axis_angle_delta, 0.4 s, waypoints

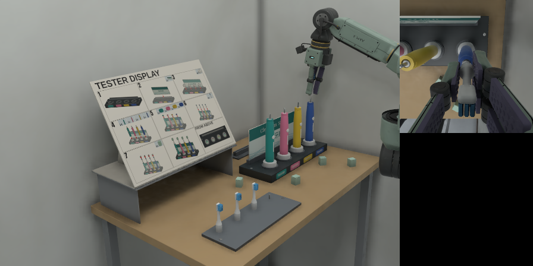R 661 -310 1091, 17 0 -98, 0 -100 0, 14. Base. Camera -83 1053 1442, 66 -69 -31, -73 -68 -4

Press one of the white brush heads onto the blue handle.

position: 0.0 0.1 -0.9; rotation: 0.00 0.00 1.00 1.0; gripper: 0.0
base: 0.0 0.0 0.0
